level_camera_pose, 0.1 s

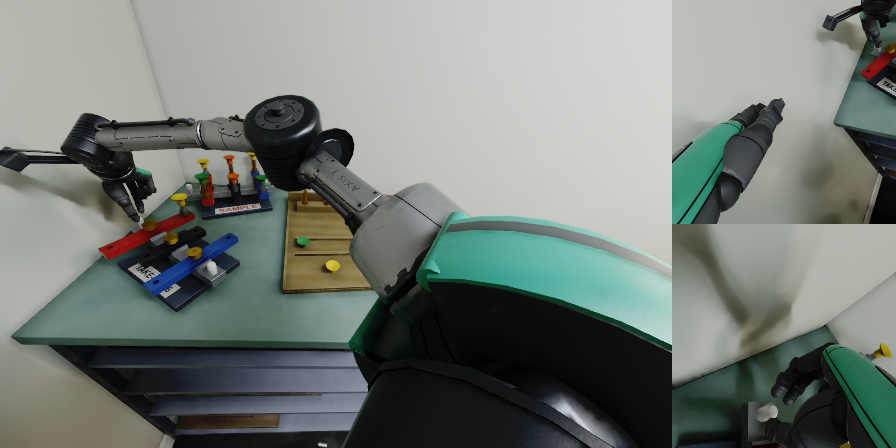R -440 338 444, 1 100 0, -54 0 84, 20, tips 15 29 125, 24 64 125, 6 64 125, -10 41 64, -22 40 58. L -344 113 -1, -1 100 -1, 82 0 -57, 29, tips 55 -104 74, 27 -143 97, 4 -154 102, -18 -145 97, -40 -121 88. Base. Head -55 31. Camera 1303, 6 58 81, 99 -11 0
R390585361501600500446500584020t500500500i500500500m500500500r500500500l500500500 L414528250499600499582500443029t500500500i500500500m500500500r500500500l500500500 B500500500 E500500

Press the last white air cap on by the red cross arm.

R390585361500600500446500584011t500506500i500495500m501495500r500499501l500499502 Li500501501m500501501l499498497
